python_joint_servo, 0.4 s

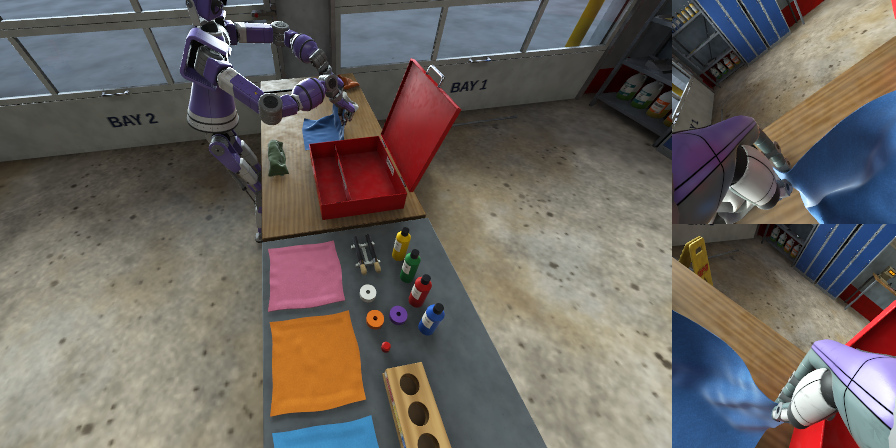R joints 69 41 -56 84 48 -72 35, 574 -232 987, -12 0 -99, 99 -1 -12, 0, tips 15 40 125, 17 50 125, 6 45 63, -10 43 56. L joints 95 18 -97 76 57 -66 68, 575 20 988, -12 0 -99, -99 0 12, 0, tips 13 -43 122, 21 -51 124, 6 -45 63, -10 -43 56. Torso joints 520. Base. Camera 312 -1496 1734, 10 64 -76, 98 -18 -2
right.servo_j([1.201, 0.724, -0.975, 1.461, 0.830, -1.262, 0.613])
right.gripper.move(0.000)
right.move_thumb(0.015, 0.040, 0.125)
right.move_index(0.017, 0.050, 0.125)
right.move_middle(0.006, 0.045, 0.063)
right.move_ring(-0.010, 0.043, 0.056)
left.servo_j([1.653, 0.316, -1.698, 1.334, 0.991, -1.145, 1.189])
left.gripper.move(0.000)
left.move_thumb(0.013, -0.043, 0.122)
left.move_index(0.021, -0.051, 0.124)
left.move_middle(0.006, -0.045, 0.063)
left.move_ring(-0.010, -0.043, 0.056)
torso.move(0.520)
base.move(0.000, 0.000, 0.000)

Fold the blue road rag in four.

right.servo_j([1.102, 0.841, -0.958, 1.701, 0.780, -1.269, 0.737])
right.move_thumb(0.017, 0.063, 0.115)
right.move_index(0.021, 0.029, 0.116)
right.move_middle(0.006, 0.044, 0.063)
left.servo_j([1.654, 0.399, -1.731, 1.579, 0.888, -1.202, 1.368])
left.move_thumb(0.017, -0.056, 0.116)
left.move_index(0.020, -0.037, 0.117)
left.move_ring(-0.010, -0.042, 0.056)
